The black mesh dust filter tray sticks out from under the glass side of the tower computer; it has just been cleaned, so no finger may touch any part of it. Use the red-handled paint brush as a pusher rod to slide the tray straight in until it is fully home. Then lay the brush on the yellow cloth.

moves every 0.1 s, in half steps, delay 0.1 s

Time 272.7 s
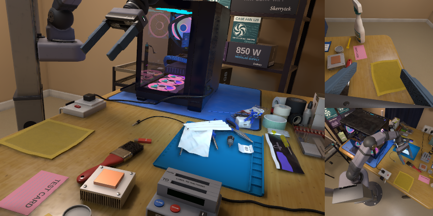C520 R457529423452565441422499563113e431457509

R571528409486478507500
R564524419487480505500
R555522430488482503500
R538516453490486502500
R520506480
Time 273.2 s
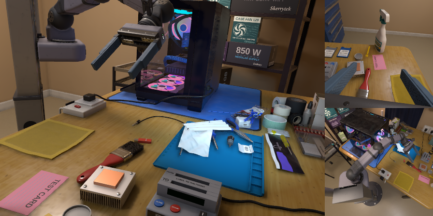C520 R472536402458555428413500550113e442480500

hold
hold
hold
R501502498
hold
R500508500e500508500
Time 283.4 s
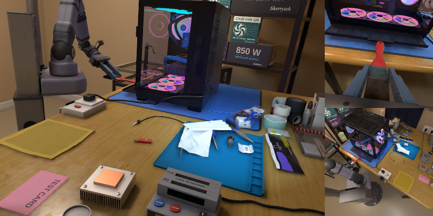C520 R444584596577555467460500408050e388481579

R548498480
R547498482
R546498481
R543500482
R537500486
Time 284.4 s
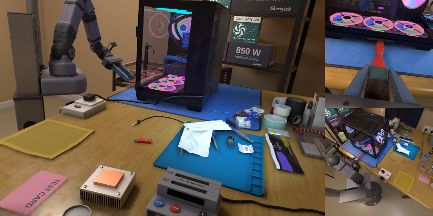C520 R463584588577555467460500408050e397480574

R505500498499502497500
hold
hold
R479492508
R452484516
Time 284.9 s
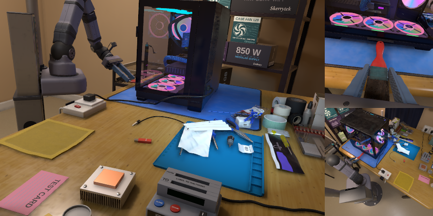C520 R463584588577555467460500408050e397480574

R429468513500508500500
R424456495501516503500
R437454464500526504500
R455458439502534505500
R468462423501538507500
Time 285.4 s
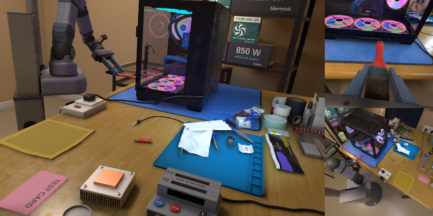C520 R446575586571556457448500415050e390477569

R476468415499538506500
R483472414499538506500
R486474413499538506500
R489476410498538505500
R493478407498538504500
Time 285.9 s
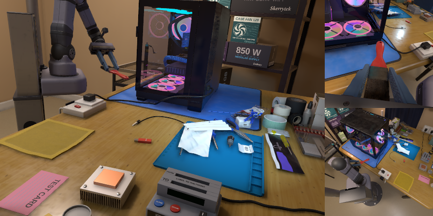C520 R440567563548561437422497438050e390473555

R493478405498538504500
R493478401498536504500
R494480399498536504500
R492480398497538501500
R490482397497538501500
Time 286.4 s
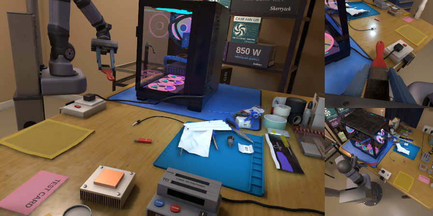C520 R438561537521562424405493468050e387472543

R487484396497536501500
R483484394498536499500
R480484395496534498500
R474486395496534498500
R471488396496534498500
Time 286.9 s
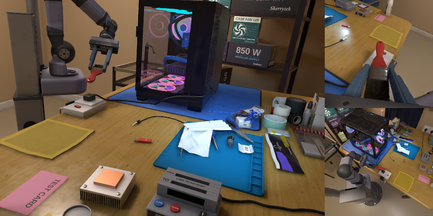C520 R433557509493562422400492502050e380472539

R470490395497532497500
R469490397497532497500
R466488398497532497500
R468488399497532497500
R471492398497530497500
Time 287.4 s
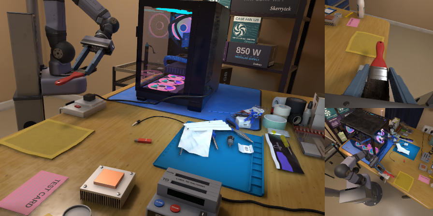C520 R424555481470562427406494534050e380472543

R475494397497530497500
R485496395496532498500
R492500394496534500500
R503506394495534502500
R511512396495534502500
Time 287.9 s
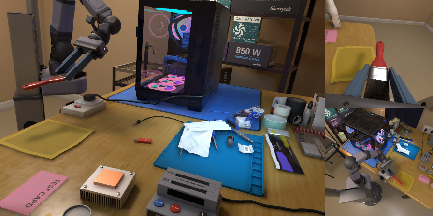C520 R418554454450561439421496562050e396472536

R520524400494534504500
R527534405494534504500
R532550412492534503500
R532562422492530503500
R528578436492526503500
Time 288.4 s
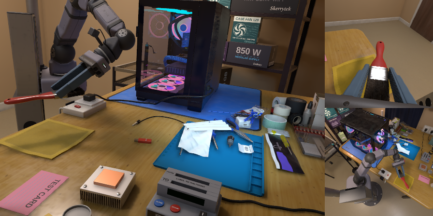C520 R423563429430558457446497584050e420488510

R524588451492520503500
R513590471493512501500
R505582485
R501564494
R499546497
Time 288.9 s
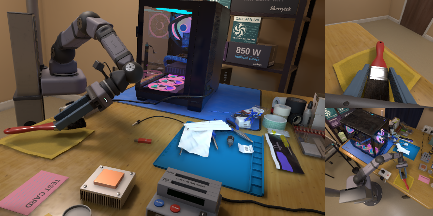C520 R426585420424555465458500591050e432510495

R500524500
R500508500
hold
R500502500
R500502500502500501534
hold
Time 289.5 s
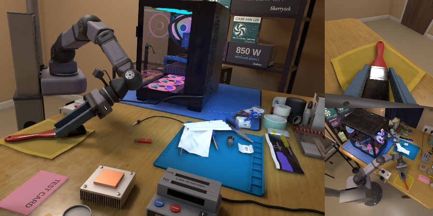C520 R426589420424555464457500590050e433513493

R500502500500500500500
hold
R502494501
R505478502
R509458504
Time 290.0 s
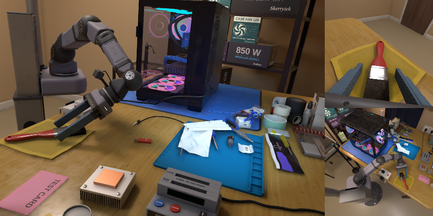C520 R426589420424555464457500590084e433514493

R516442507
R524434510
R530432515
R532434516
R529442513
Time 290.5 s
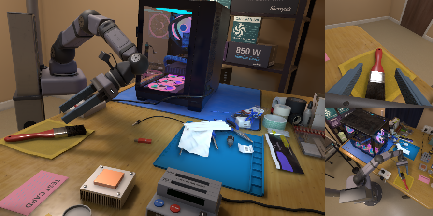C520 R431574422424555464457500590084e433508497

R524454510
R513474506
R504490502
R500500500
hold
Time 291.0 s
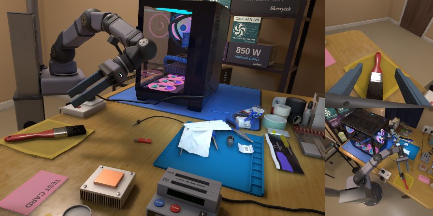C520 R436564425424555464457500590084e434508499

hold
R500500500
hold
hold
hold
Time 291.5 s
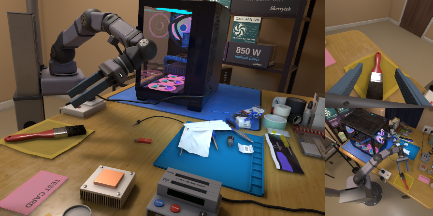C520 R436564425424555464457500590084e434508499

hold
hold
hold
hold
hold
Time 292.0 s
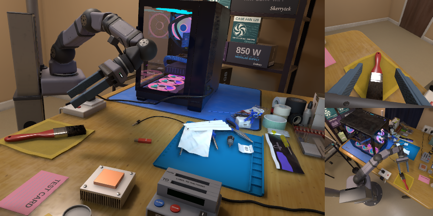C520 R436564425424555464457500590084e434508499

done
